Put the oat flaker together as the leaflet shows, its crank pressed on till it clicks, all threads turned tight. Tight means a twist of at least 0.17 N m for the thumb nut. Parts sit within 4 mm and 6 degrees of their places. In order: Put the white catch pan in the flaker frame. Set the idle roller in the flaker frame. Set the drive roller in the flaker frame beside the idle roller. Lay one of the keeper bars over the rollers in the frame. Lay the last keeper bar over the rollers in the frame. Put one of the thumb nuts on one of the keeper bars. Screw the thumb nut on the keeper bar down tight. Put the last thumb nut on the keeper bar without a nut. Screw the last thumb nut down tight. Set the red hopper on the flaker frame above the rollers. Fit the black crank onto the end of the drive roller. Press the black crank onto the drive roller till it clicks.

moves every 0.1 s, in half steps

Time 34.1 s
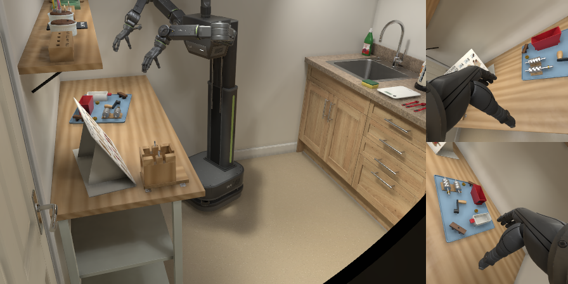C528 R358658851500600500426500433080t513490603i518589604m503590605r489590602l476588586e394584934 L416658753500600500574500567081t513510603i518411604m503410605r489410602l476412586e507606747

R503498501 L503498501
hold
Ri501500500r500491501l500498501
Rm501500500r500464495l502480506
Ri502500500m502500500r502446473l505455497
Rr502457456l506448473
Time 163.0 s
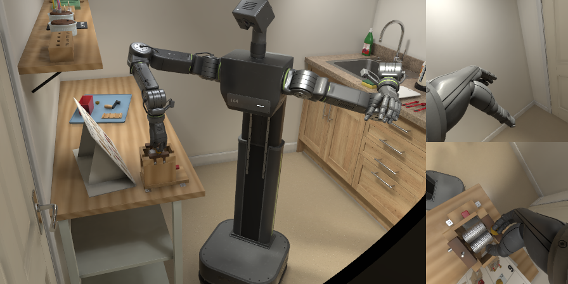C528 R446682588474581552536559427032t513516604i520560605m505561604r491534555l482533550e422612648 L621618518453579460493542590081t513510603i518411604m503410605r489410602l476412586e664645607

R505506509500646500500m500505502
R507506507500646500500i501506501e496498517
R509506506500646500500i501507501e498494515
R508508505502646499500m501505502e498494515
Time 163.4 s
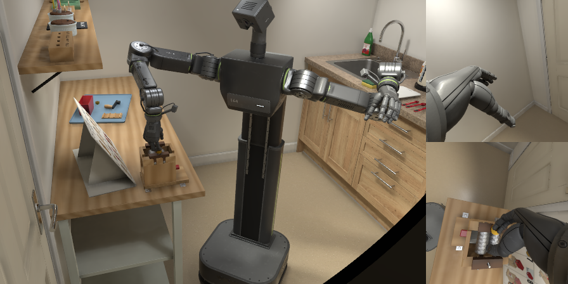C528 R449681588518582555473558423033t513516604i519561605m505562605r491534555l482533550e421611650 L621618518453579460493542590081t513510603i518411604m503410605r489410602l476412586e664645607

R508508502501646497500e498496515
R507508500501646497500i501507501e498498513
R507508500501646497500m501505502e498498513
R506508499502644499500i501507500e497500511
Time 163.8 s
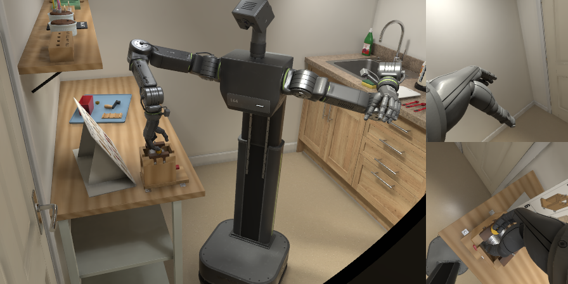C528 R450681586552582525426558464033t513516604i520562606m505562605r491534555l482533550e421610653 L621618518453579460493542590081t513510603i518411604m503410605r489410602l476412586e664645607

R505508497501644497500i501507500e500498504
R505510497501634497500i501507500
R503510498501614497500
R504504500501570497500i501507501
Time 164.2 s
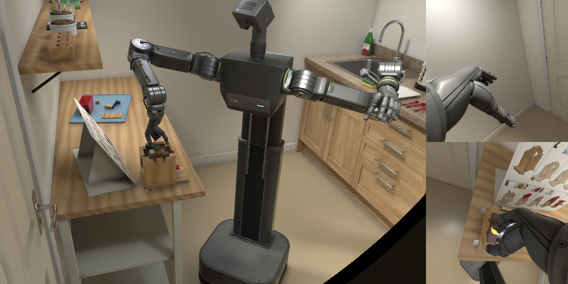C528 R451681584556582486421558519034t513516604i520562605m506562605r491534555l482533550e421609654 L621618518453579460493542590081t513510603i518411604m503410605r489410602l476412586e664645607

R504494502501516497500
R505488504501458497500
R502486508501410497500m500504501e499500503
R499486510501380497500i500503500m499501500e501500497
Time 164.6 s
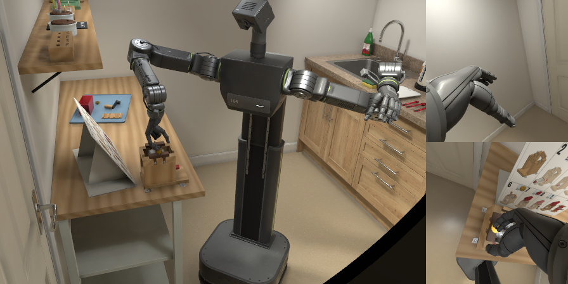C528 R451680585558581499419558502039t513516604i521569606m506567607r491534555l482533550e421609654 L621618518453579460493542590081t513510603i518411604m503410605r489410602l476412586e664645607

R498490513499364498500i499498500m499497499e501500494
R497494511500358500500i499495499m499496498
R496498512500356500500i499495500m500497499
R494500509500356500500
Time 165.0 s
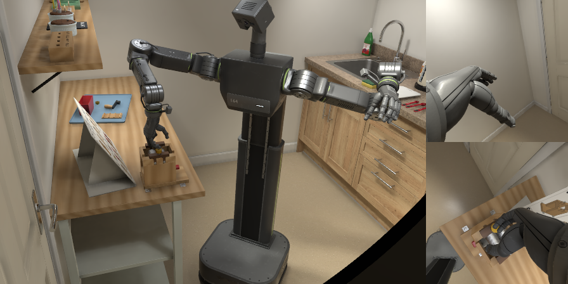C528 R450679588543581540440558445035t513516604i520564606m505563605r491534555l482533550e421610653 L621617518453579460493542590081t513510603i518411604m503410605r489410602l476412586e664645607

R491500508500356500500i500498500e503504482
R491500505500356500500
R491500505500356500500
R490500504502356499500
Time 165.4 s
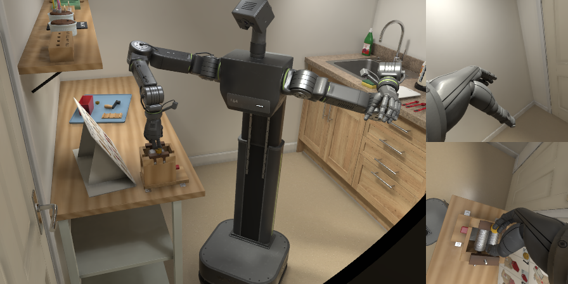C528 R448679589502581559496559419034t513516604i520562605m505563606r491534555l482533550e422611651 L621618518453579460493542590081t513510603i518411604m503410605r489410602l476412586e664645607

R489500502502356499500e502504485
R491502501502356499500e502506485
R492508498500356500500e502506487
R493514497500368500500e502508487
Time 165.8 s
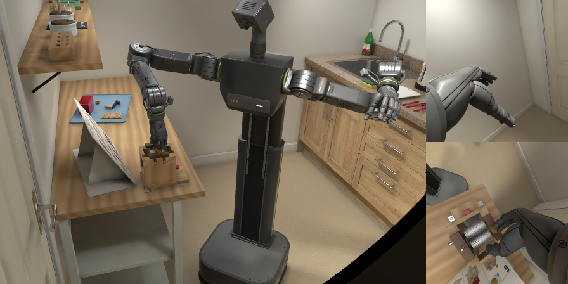C528 R445680588460581543555559441034t513516604i520562605m505563606r491534555l482533550e422612648 L621618518453579460493542590081t513510603i518411604m503410605r489410602l476412586e664645607

R495520496500390500500
R496518498
R498512501500486500500
R499508506500544500500
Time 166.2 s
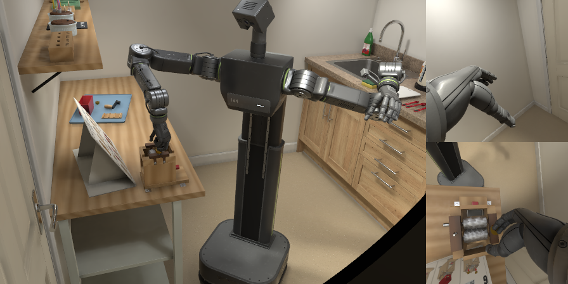C528 R445682587448581527571559462032t513516604i520560605m505560605r491534555l482533550e422613647 L622618518453579460493542590081t513510603i518411604m503410605r489410602l476412586e664645607

R500506507500592500500e499498503
R501506509500622500500i500504501m500504501
R502506511500638500500i500505501
R504506510500644500500i501506501m500505501e498494513
